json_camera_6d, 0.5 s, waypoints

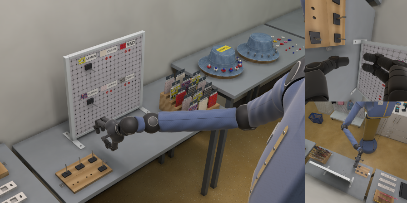R -241 166 1815, -54 24 80, -43 -90 -2, 34, tips 0 -29 159, 15 27 160, -15 27 160. Base. Camera 2076, 5 -83 -56
{"arm": {"position": [-0.241, 0.166, 1.815], "rotation": [-0.718, 0.361, -0.596, -0.435, -0.900, -0.022], "gripper": 0.034, "thumb": [0.000, -0.029, 0.159], "index": [0.015, 0.027, 0.160], "middle": [-0.015, 0.027, 0.160]}, "base": [0.000, 0.000, 0.000]}

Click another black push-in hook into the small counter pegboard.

{"arm": {"position": [-0.240, 0.242, 1.781], "rotation": [-0.716, 0.361, -0.598, -0.638, -0.686, 0.349], "gripper": 0.034, "thumb": [0.000, -0.029, 0.159], "index": [0.015, 0.027, 0.160], "middle": [-0.015, 0.028, 0.160]}, "base": [0.000, 0.000, 0.000]}
